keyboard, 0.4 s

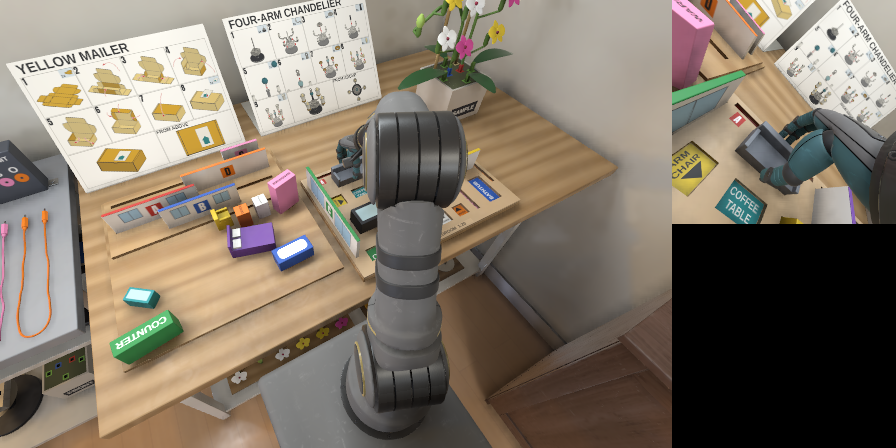R 32 557 591, 0 100 2, -47 -2 88, 48, tips 13 9 105, 18 69 106, 3 69 105. Base. Camera 613, 0 80 60, 100 0 0

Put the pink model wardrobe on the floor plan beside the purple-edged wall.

> a42 r56 s23 k1 q7 x11 thumb 0 6 0 index 0 -5 0 middle 0 -4 0
